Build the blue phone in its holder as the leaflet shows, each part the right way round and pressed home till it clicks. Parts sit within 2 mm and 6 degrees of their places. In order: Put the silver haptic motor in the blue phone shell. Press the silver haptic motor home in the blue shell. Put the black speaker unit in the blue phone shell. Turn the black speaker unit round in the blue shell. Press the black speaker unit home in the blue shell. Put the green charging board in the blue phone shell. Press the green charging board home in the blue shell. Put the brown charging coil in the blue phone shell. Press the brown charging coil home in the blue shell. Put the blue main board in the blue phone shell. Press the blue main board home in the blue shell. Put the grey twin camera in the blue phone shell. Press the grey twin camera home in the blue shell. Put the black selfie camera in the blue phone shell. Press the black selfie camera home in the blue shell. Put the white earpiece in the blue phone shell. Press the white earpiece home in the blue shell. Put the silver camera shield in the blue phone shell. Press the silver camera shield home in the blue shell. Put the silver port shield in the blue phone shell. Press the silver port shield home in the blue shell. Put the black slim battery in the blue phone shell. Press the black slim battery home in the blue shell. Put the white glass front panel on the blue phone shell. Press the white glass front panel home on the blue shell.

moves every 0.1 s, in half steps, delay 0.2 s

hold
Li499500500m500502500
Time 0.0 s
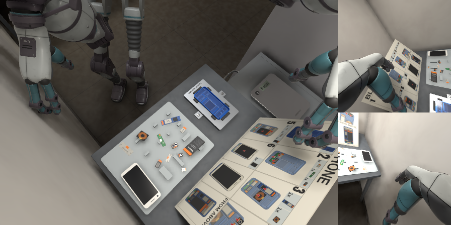C568 R431627318500600501488501401119t521486652i530630654m506630655e432665407 L574590291500600499511501599119t521514652i530370654m506370654e600603405

Li497500500m500524498
Li494500500m500554482
Li493500499m502565454
Lm503546449
Lm502519465
hold
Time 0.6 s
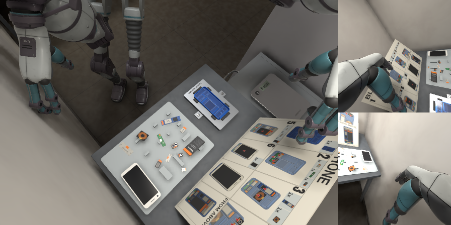C568 R431627318500600501488501401119t521486652i530630654m506630655e432665407 L574590291500600499511501599086t521514652i522374654m508441611e600603405

Lm500502492
Lm500500494
R500494500e506492501 L500492500
R500478500e515476506 L500476500e500482500
R501458498497500501500e515456506 L500456500497500501500e499464502
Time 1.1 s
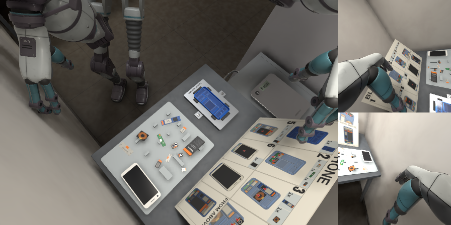C568 R431627318500600501488501401119t521486652i530630654m506630655e433664407 L574590291500600499511501599083t521514652i522374654m508445593e600603405

R501442498e509446501 L501442503e499452502
R498436499e506442497 L499438502498500499500e502444501
R498440499498500499500e503442502 L499440502498500499500e501444503
R500448500e501446510 L500448500e500446504
R502456501e498448515 L500454500e499450506
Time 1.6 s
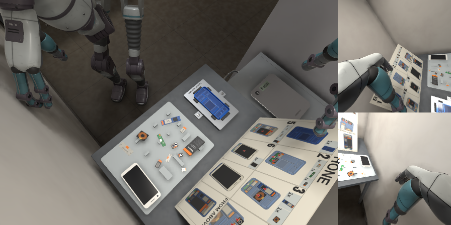C568 R431612318500600499488499401119t521486652i530630654m506630655e435651406 L574575291500600497511503599083t521514652i522374654m508445593e600591405

R500456500e498448515 L500456500e500448507
R500460500e499448518 L500460500e501446510
R499472502502500501500e497452524 L500472500502500501500e500452512
R501490503504500500500e493464531 L499492497503500499500e497464512
R501506503e495484525 L499508497503500499500e498482508
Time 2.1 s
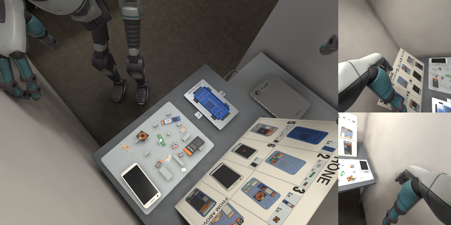C568 R431602318500600499488499401119t521486652i530630654m506630655e435638410 L574565291500600498511502599083t521514652i522374654m508445593e601578407

hold
hold
L503492499
hold
R499502502 Lt500499500i500502500
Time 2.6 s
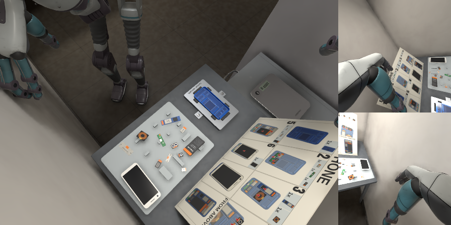C568 R431603318500600501488501401119t521486652i530630654m506630655e435636413 L574566291500600499511501599083t521514652i522374654m508445593e600576408

R494518510500502500500e462520513 L499496502500500500500t500496501i500505500
R489542523500504500500e417540527 Lt500493501i500507500
R481570540500508500500e368558547 Lt500490501i500506499
R478590550498510499500e338560562 Lt500489500i500506498
R474602556499510497500e320550573 Lt499489500i499506499
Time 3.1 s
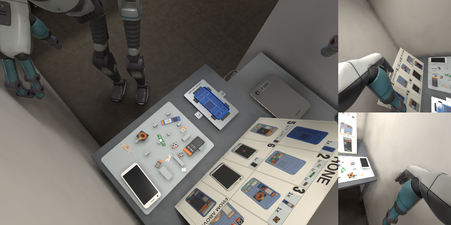C568 R430611322499600500485500401119t521486652i530630654m506630655e420643418 L574566291500600499511501599070t522506653i522385656m508445593e600575408

R473604558501510498500e326534579 L500498500t499490500i499508500
R473606558501512498500e370518602 Lt500490500i500509496
R473614561501512498500e417510630 Lt501491497i501510490
R474616564499512497500e445502644 Lt501490490i502510485
R473616565500514500500e451492643 Lt502489484i503509485
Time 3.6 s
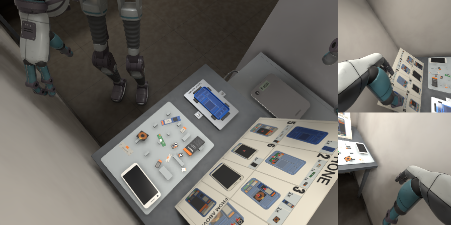C568 R423637337499600500475500403119t521486652i530630654m506630655e385651442 L574566291500600499511501599046t521489653i522400650m508445593e600575408

R471616564500514500500e453482635 Lt502492486i502509491
R471616562500512500500e438476617 Lt501493490i501503496
R470620563500512500500e435472606 Lt500495495i500503499
R471616562498512499500e448470600 Li500503500
R473612561498512499500e466468594 L500498500
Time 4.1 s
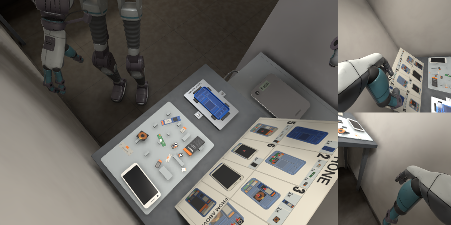C568 R416667353499600501465500406119t521486652i530630654m506630654e371647474 L574566291500600499511501599026t524475634i525411635m508445593e600576408

R474608559500512500500e476470584 Lt500498500
R478592550500510500500e483472564 Lt501498500
R483574541500508500500e489478549 Lt501497499i501503499m500500499
R490544524498506499500e493486528 Lt500499500i500499500m500501500
R496520511e497494512 Lt500499500i500499500
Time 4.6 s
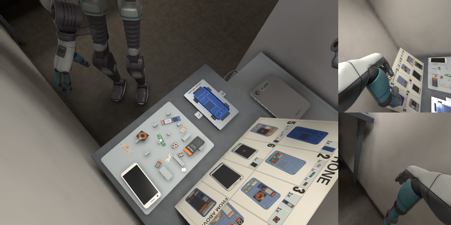C568 R410692367500600500456500410119t521486652i530630654m506630654e366640492 L574566291500600499511501599021t524472633i525414635m508445593e600575408

Lm500500501
hold
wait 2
B500499503
B500497508
B500495513
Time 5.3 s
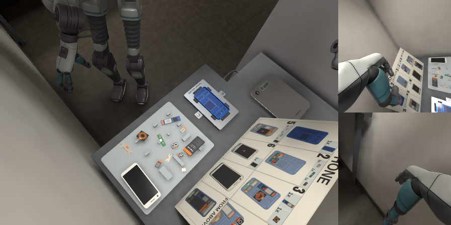C568 R409694368500600500455500411119t521486652i530630654m506630654e365639494 L574566291500600499511501599020t524470633i525413635m508446593e600575409

B500495514
B500495512
B500497508
hold
hold
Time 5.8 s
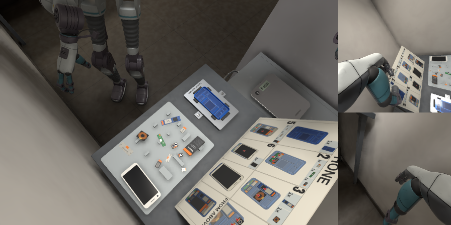C568 R410694367500600500459500409119t521486652i530630654m506630654e361639491 L577566297500600499507501600020t524470633i525413635m508446593e599576415

hold
hold
hold
hold
hold
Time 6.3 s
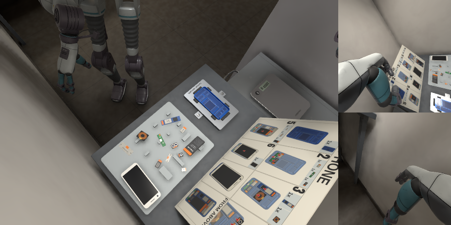C568 R411694367500600500459500409119t521486652i530630654m506630654e361639491 L578566297500600499507501600020t524470633i525413635m508446593e600575415

hold
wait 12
L483510494500504500500
L464522486500510500500
L441534476500518500500
L430540471500522500500
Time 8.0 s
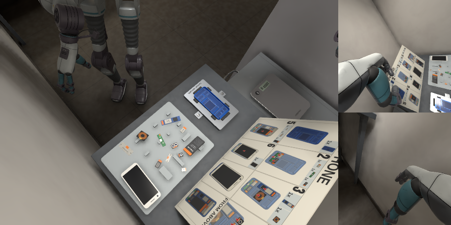C568 R410694367500600500459500409119t521486652i530630654m506630655e361639491 L576567297500600499509501600020t524471633i525413635m508446593e599576415

L421546468500524500500
L419548467500524500500
L417550466499524502500
L417550466499524502500
L417550466499524502500
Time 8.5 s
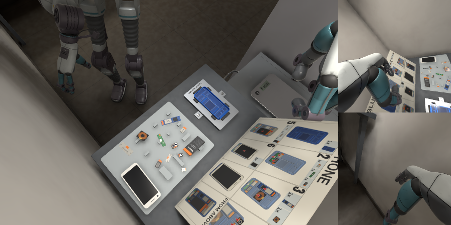C568 R410694367500600500459500409119t521486652i530630654m506630655e361639491 L558578289501600500527500596020t524471633i525413635m508446593e597578408

L417548466499524502500e465540451
L416548467499524502500e459544449
L416550467499524502500
L417546466499524502500
L417550466500524500500
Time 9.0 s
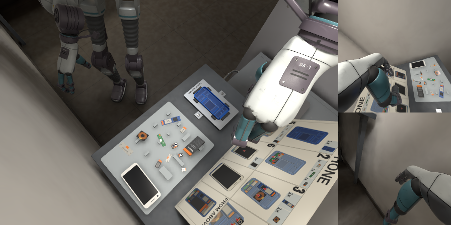C568 R410694367500600500459500409119t521486652i530630654m506630654e361639491 L537590281500600500547500588020t524471633i525413635m508446593e588587395

L417548466500524500500
L419548467500524500500
L418548468499524502500
L418548468499524502500
L418548468500524500500
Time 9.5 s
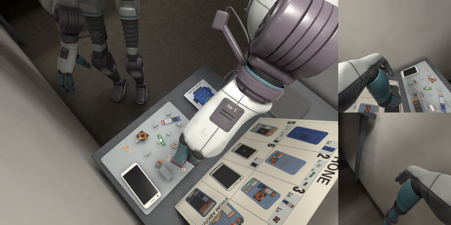C568 R410694367500600500459500409119t521486652i530630654m506630654e361639491 L516602272500600500564500577020t524471633i525413635m508446593e576595383

L425544468500522500500
L438536474500518500500
L455526481499514502500
L475514491
hold
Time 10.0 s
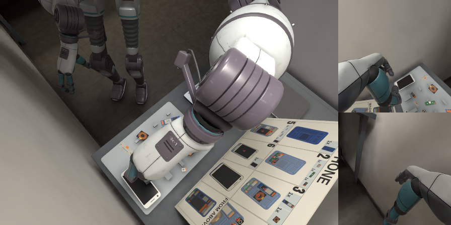C568 R410694367500600500459500409119t521486652i530630654m506630654e361639491 L498613265500600501577499563020t524471633i525413635m508446593e565600373

hold
hold
hold
B500499504
B501495514
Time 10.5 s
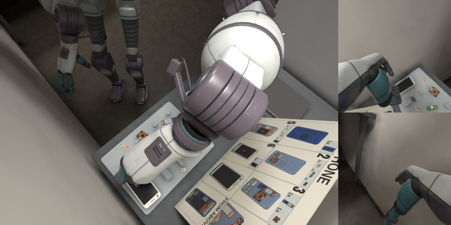C568 R410694367500600500459500409119t521486652i530630654m506630655e361639491 L496614265500600500579500562020t524471633i525413635m508446593e564600372

B502490530
B503484547
B503479561
B504476570
B504474575
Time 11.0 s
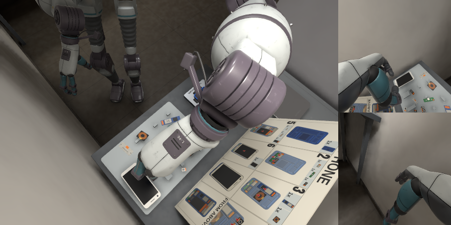C568 R414694364500600500468500405119t521486652i530630654m506630654e350639481 L509614270500600500572500569020t524471633i525413635m508446593e566600387

B505474576
B505475574
B505478567
B503481557
B502486543
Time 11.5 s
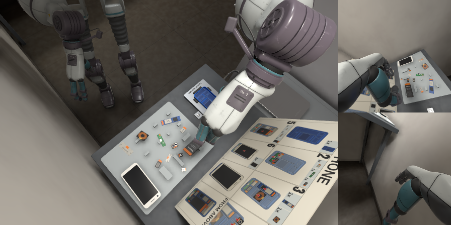C568 R422694359500600500493500400119t521486652i530630654m506630654e332639455 L538614292500600500552500585020t524471633i525413635m508446593e564601419

B501491527
hold
hold
hold
hold
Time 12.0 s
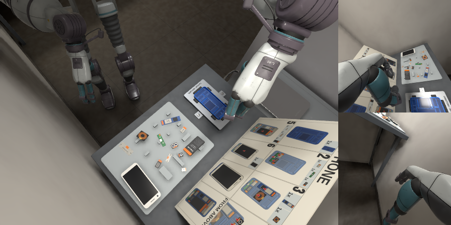C568 R426694357501600500504500400119t521486652i530630654m506630654e327639446 L549614303500600500543500590020t524471633i525413635m508446593e562601430

hold
hold
E496500
E476499
E445497
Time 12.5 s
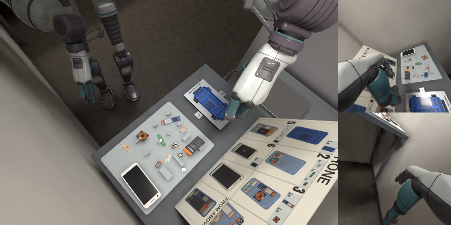C568 R426694357501600500504500400119t521486652i530630654m506630654e327639446 L549614303500600500543500590020t524471633i525413635m508446593e562600430

E415495
E400494
E407495
E435496
hold
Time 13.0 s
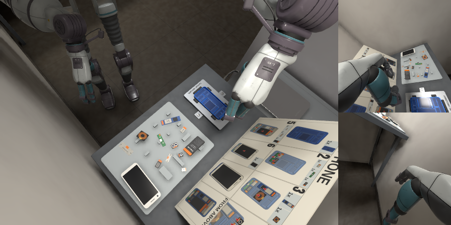C568 R426694357501600500504500400119t521486652i530630654m506630655e327639446 L549614303500600500543500590020t524471633i525413635m508446593e562600430

hold
hold
hold
hold
hold
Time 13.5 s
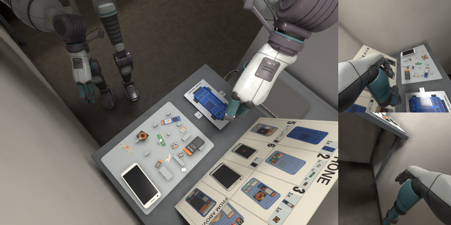C568 R426694357501600500504500400119t521486652i530630654m506630654e327639446 L549614303500600500543500590020t524471633i525413635m508446593e562600430

L488518497500502500500t500499500i500501500
L471540494500506500500t500495500i500505500
L452566490501510503500
L441578486501510503500
L430592484501512503500t500498500
L427596486501514503500t500499499i501504499m500500498
L433592488501512503500t500503500i500501500m500500499
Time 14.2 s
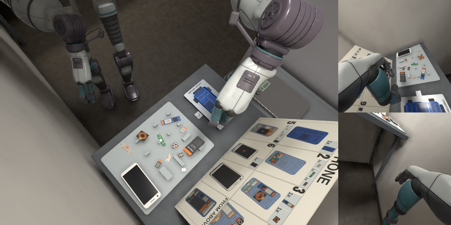C568 R426694357500600500504500400119t521486652i530630654m506630654e327639446 L539628301498600501548500587014t524466633i526418635m508446593e556608429

L442582488499510502500t500500501
L455560489500508500500t500499501m500500501
L466544494500506500500t500498500
L483522497
hold
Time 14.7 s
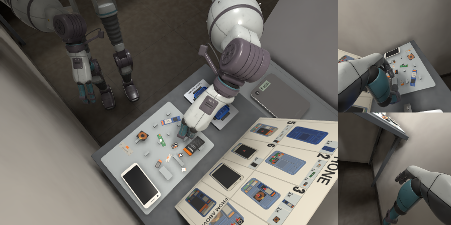C568 R426694357500600500504500400119t521486652i530630654m506630655e327639446 L524648298497600502557500582012t524465634i526419635m508446593e548615426

hold
hold
hold
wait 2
L497514501502502504500
L496528500503502507500
